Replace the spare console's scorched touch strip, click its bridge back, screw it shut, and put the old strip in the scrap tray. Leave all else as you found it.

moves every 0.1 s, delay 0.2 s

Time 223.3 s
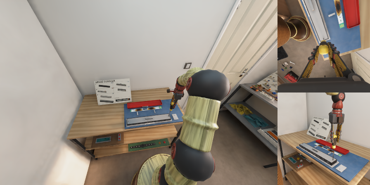C543 R580672390500600499535501594030e552549305

R498501496501552499500
R498501496501553499500
R498501496500548499500
R499497497500527499500
R500493498500501499500
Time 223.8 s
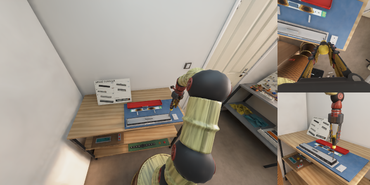C543 R579672389499600500597501523030e552548303

R501493499500473499500
R501495500500453500500
R501498500500445500500
R501498501500444500500
R500498501500443500500
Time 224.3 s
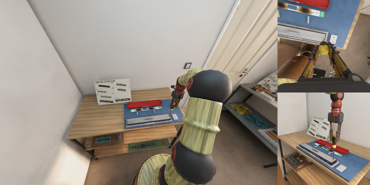C543 R579670389500600500584500555030e551548303

R500498502500443501500
R499498502500444501500
R499498502501444500500
R498498501501443500500
R497498500500443500500
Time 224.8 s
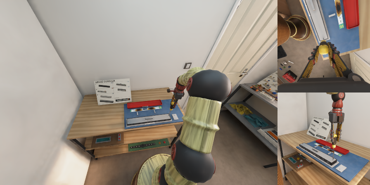C543 R579670390500600500493500600030e552549304

R497498500500443500500
R497498500500443500500
R496498499500443500500
R496498498500443500500
R496498498500443500500
